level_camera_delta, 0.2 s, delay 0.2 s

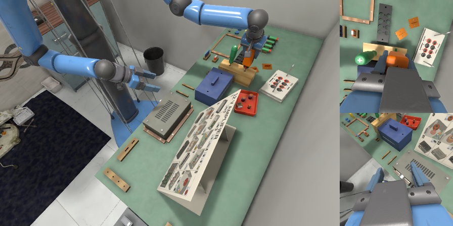R -126 594 561, 76 61 20, 26 0 -97, 76. L 343 601 720, 23 93 30, 79 0 -61, 46. Base. Camera 780, -8 83 55, 100 9 0

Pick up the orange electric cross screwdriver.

R501497506502502495500 L500499500500500500490
